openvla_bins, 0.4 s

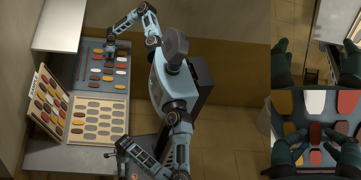R -183 -241 2116, -11 58 81, -2 81 -59, 35, tips 19 -25 131, 19 26 131, -19 25 131, -19 -26 132. L -76 374 1527, -12 58 81, -20 -81 55, 112, tips 19 66 131, 19 -66 131, -19 -66 131, -19 66 131. Base. Camera 1628, 11 -58 -81

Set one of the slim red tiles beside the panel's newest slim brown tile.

127 132 135 128 128 128 79 128 128 128 128 128 128 128 128 128 128 128 128 128 128 128 128 128 128 255 128 128 128 128 128 128 128 128 128 128 128 128 128 128 128
